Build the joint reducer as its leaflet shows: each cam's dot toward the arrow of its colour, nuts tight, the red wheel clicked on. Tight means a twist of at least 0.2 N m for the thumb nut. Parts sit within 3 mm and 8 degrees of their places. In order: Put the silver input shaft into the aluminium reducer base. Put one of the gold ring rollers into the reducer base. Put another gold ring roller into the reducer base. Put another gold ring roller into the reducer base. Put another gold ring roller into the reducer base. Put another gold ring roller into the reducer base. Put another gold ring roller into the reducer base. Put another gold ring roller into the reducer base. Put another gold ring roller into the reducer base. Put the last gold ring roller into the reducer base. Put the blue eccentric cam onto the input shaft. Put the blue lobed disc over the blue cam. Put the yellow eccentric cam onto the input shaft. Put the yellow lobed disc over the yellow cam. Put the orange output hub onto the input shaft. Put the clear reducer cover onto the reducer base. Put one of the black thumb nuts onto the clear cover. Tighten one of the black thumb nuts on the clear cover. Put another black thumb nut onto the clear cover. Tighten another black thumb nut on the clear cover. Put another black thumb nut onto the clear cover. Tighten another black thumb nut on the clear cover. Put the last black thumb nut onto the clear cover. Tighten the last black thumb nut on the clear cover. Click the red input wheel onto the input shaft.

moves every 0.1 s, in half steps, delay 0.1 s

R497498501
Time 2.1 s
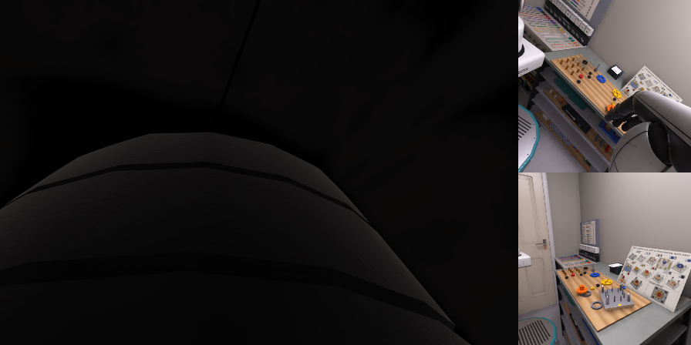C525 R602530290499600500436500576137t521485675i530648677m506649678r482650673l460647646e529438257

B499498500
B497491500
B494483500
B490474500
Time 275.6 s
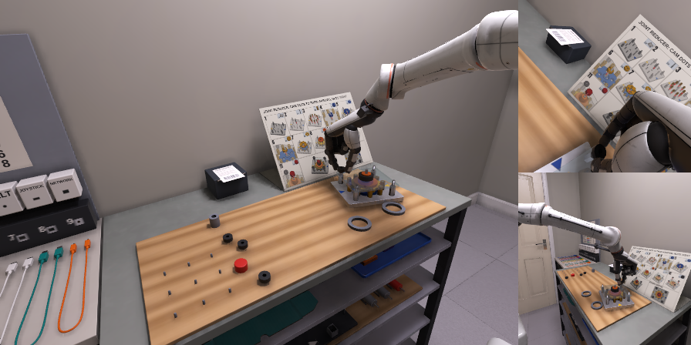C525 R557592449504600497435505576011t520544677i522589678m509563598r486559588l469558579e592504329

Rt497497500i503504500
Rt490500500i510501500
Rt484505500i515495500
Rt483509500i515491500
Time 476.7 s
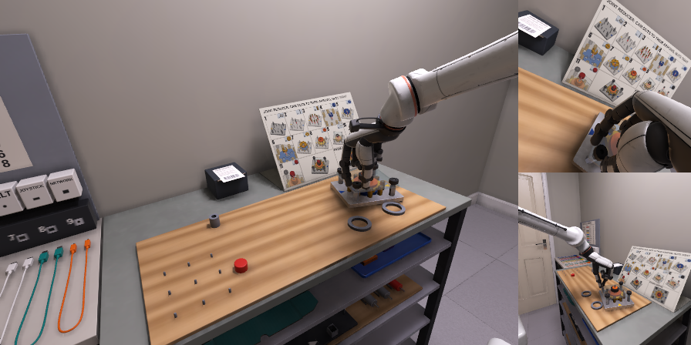C525 R561592421499600499481501598000t505553676i538579677m509563599r486558588l469557580e596496294

Rt508504499i496496498
Rt510503499i495497498
Rt511503498i494497498
Rt513504498i493497498
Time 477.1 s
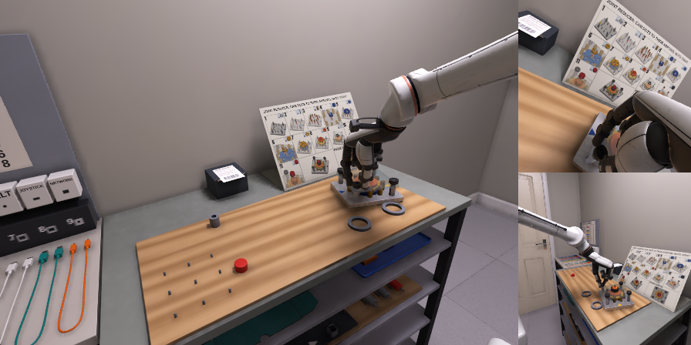C525 R561592421499600499481501598001t508550677i534582678m509563599r486558588l469557580e596496294

Rt513505498i492496498
Rt512507498i492495498
Rt511508498
hold
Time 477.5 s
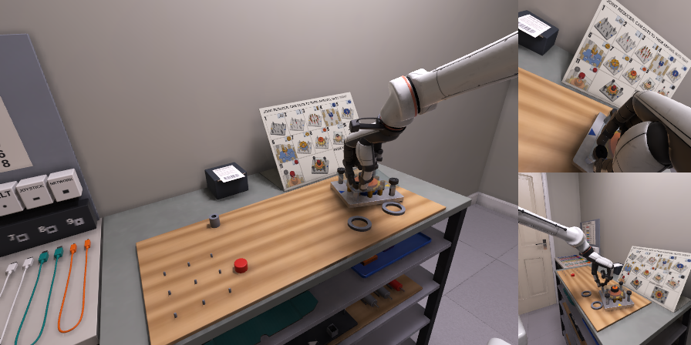C525 R561592421499600499481500598009t518545677i524587678m509563599r486558588l469557580e596496294

Rt504499499i498503499
Rt502496499i499505500
Rt499496500i500505500
Rt492498500i507502500
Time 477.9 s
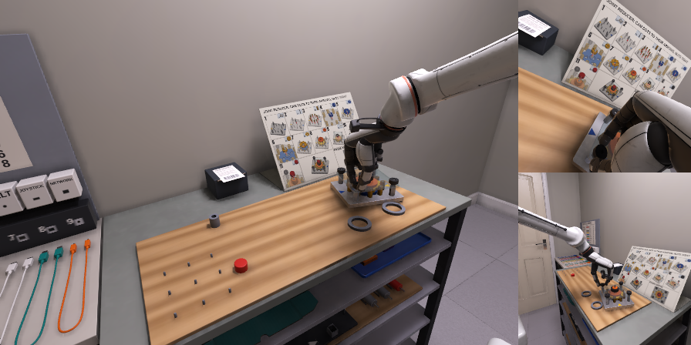C525 R561592421499600499481501598013t523543676i522591678m509563600r486558588l469557580e596496294

Rt484503500i514497500
Rt482508500i517492500
Rt487510500i512491500
Rt496510499i504491499
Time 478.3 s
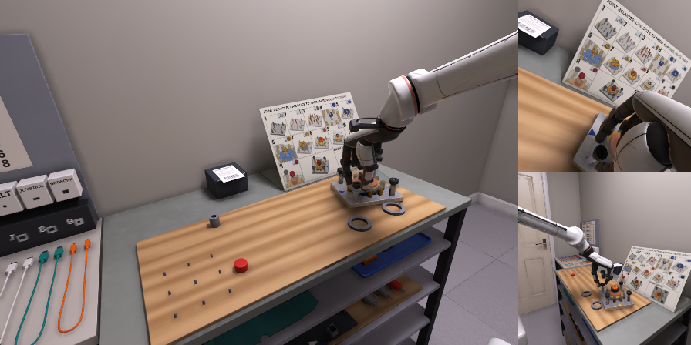C525 R560592421499600499481501598008t505546677i538587678m509563599r486558588l469557580e596496294

Rt504510499i497491498
Rt508509499i495491498
Rt509505500i496495499
R500500500i496496499
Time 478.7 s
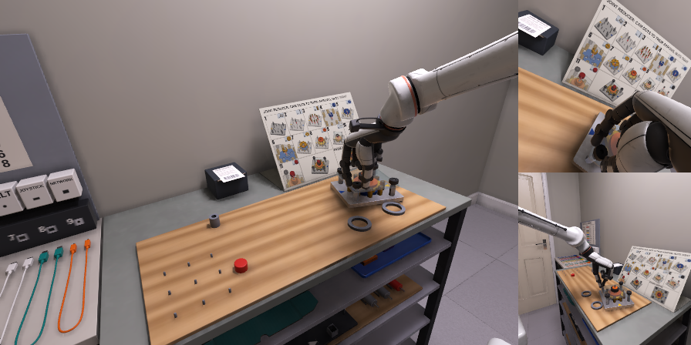C525 R561592421499600499482501598000t505553676i538580677m509563599r486558588l469557580e596496294

Rt509504499i495497498
Rt511504499i494497498
Rt512504498i493497497
Rt513505498i492496498
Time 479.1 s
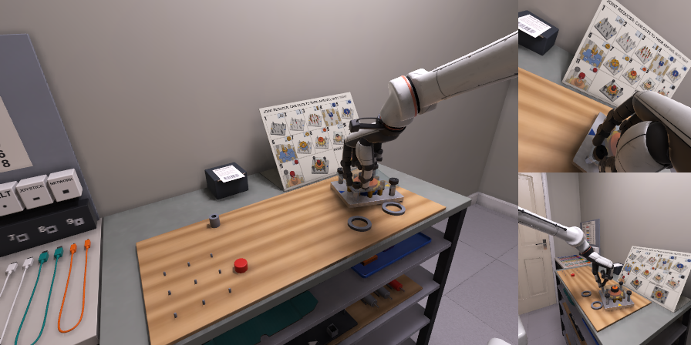C525 R561592421499600499481501598003t508549677i533583678m509563599r486558588l469557580e596496294

Rt513506498i492495498
Rt512508498i494494498
Rt510509497
Rt505499499i498502500
